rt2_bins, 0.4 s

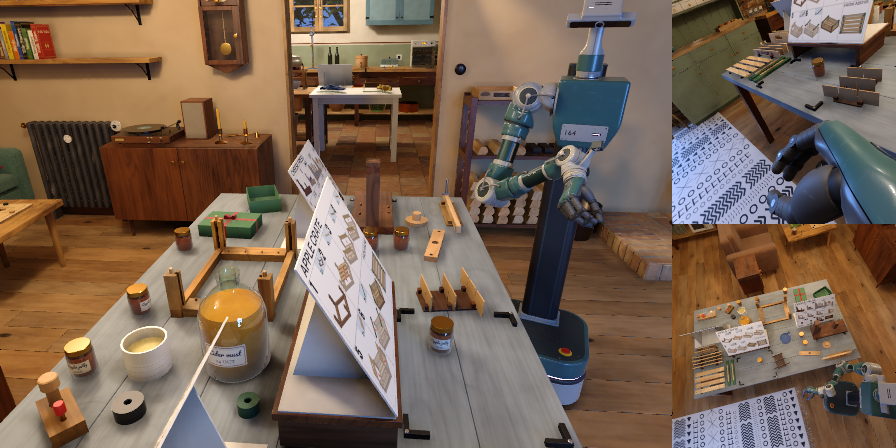R 486 68 178, 45 66 -60, 80 -60 -6, 16, tips 15 31 123, 24 62 125, 6 62 125, -10 40 65, -22 39 59. Base. Camera 1781 -63 656, -82 -41 -40, -44 90 -1

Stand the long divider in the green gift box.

0 178 70 123 102 148 102 203 127 122 130 129 132 129 128 132 130 128 128 131 129 128 129 128 128 128
